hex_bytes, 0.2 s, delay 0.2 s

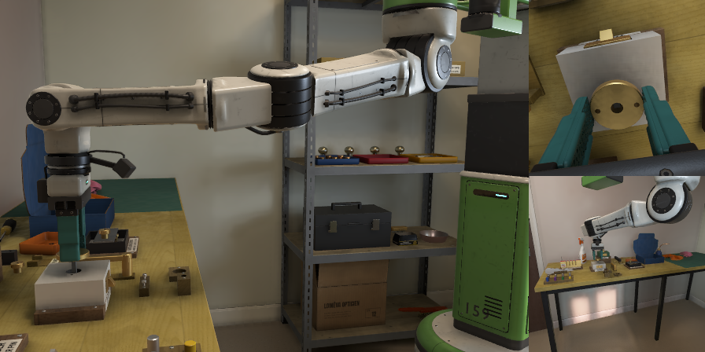R -307 221 753, 0 100 0, 21 0 -98, 48. Base. Camera 318, 0 13 99, 100 -1 0

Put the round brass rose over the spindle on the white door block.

7F67FD838800800800975800800800
